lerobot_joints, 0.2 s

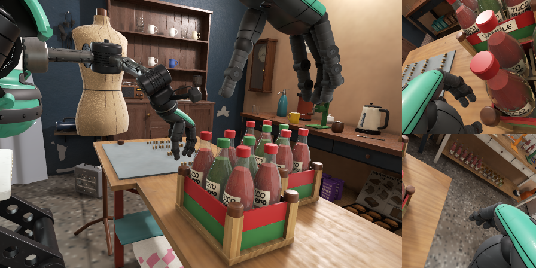R joints 68 118 -39 130 -87 73 -138, 354 -424 359, 0 1 -100, 94 -35 -1, 96, tips 15 -12 123, 21 106 124, 4 106 125, -13 107 122, -28 104 102. L joints 99 10 -100 102 58 -97 118, 453 -54 165, 1 0 -100, -91 -42 0, 30, tips 15 -24 124, 24 -70 125, 6 -70 125, -10 -41 66, -21 -39 59. Torso joints 264. Base. Camera 93 -646 368, 57 80 -21, 82 -57 6
{"right_j1.pos": 68.4, "right_j2.pos": 118.1, "right_j3.pos": -39.3, "right_j4.pos": 130.0, "right_j5.pos": -87.0, "right_j6.pos": 72.8, "right_j7.pos": -137.7, "right_grip.pos": 100, "right_thumb_x.pos": 15.0, "right_thumb_y.pos": -12.0, "right_thumb_z.pos": 123.1, "right_index_x.pos": 21.1, "right_index_y.pos": 105.7, "right_index_z.pos": 124.2, "right_middle_x.pos": 4.0, "right_middle_y.pos": 106.2, "right_middle_z.pos": 125.3, "right_ring_x.pos": -12.5, "right_ring_y.pos": 106.7, "right_ring_z.pos": 121.6, "right_little_x.pos": -28.1, "right_little_y.pos": 104.4, "right_little_z.pos": 102.2, "left_j1.pos": 99.4, "left_j2.pos": 9.6, "left_j3.pos": -100.2, "left_j4.pos": 102.1, "left_j5.pos": 58.2, "left_j6.pos": -97.0, "left_j7.pos": 117.9, "left_grip.pos": 32, "left_thumb_x.pos": 14.7, "left_thumb_y.pos": -24.3, "left_thumb_z.pos": 124.1, "left_index_x.pos": 23.7, "left_index_y.pos": -69.8, "left_index_z.pos": 125.1, "left_middle_x.pos": 6.3, "left_middle_y.pos": -69.8, "left_middle_z.pos": 125.1, "left_ring_x.pos": -9.7, "left_ring_y.pos": -40.5, "left_ring_z.pos": 66.3, "left_little_x.pos": -21.4, "left_little_y.pos": -38.9, "left_little_z.pos": 59.4, "t1.pos": 264.4, "forward.pos": 0.0, "left.pos": 0.0, "turn_left.pos": 0.0}

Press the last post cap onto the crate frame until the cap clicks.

{"right_j1.pos": 68.5, "right_j2.pos": 118.0, "right_j3.pos": -38.9, "right_j4.pos": 129.9, "right_j5.pos": -86.9, "right_j6.pos": 73.2, "right_j7.pos": -137.7, "right_grip.pos": 100, "right_thumb_x.pos": 14.9, "right_thumb_y.pos": -11.9, "right_thumb_z.pos": 123.1, "right_index_x.pos": 21.1, "right_index_y.pos": 105.6, "right_index_z.pos": 124.3, "right_middle_x.pos": 3.9, "right_middle_y.pos": 106.2, "right_middle_z.pos": 125.3, "right_ring_x.pos": -12.6, "right_ring_y.pos": 106.7, "right_ring_z.pos": 121.6, "right_little_x.pos": -28.2, "right_little_y.pos": 104.3, "right_little_z.pos": 102.2, "left_j1.pos": 101.2, "left_j2.pos": 19.0, "left_j3.pos": -101.7, "left_j4.pos": 109.4, "left_j5.pos": 58.0, "left_j6.pos": -95.7, "left_j7.pos": 117.3, "left_grip.pos": 48, "left_thumb_x.pos": 14.6, "left_thumb_y.pos": -16.5, "left_thumb_z.pos": 124.2, "left_index_x.pos": 23.7, "left_index_y.pos": -77.1, "left_index_z.pos": 125.1, "left_middle_x.pos": 6.3, "left_middle_y.pos": -77.2, "left_middle_z.pos": 125.1, "left_ring_x.pos": -9.7, "left_ring_y.pos": -40.6, "left_ring_z.pos": 66.6, "left_little_x.pos": -21.2, "left_little_y.pos": -38.9, "left_little_z.pos": 59.5, "t1.pos": 262.8, "forward.pos": 0.0, "left.pos": 0.0, "turn_left.pos": 0.0}
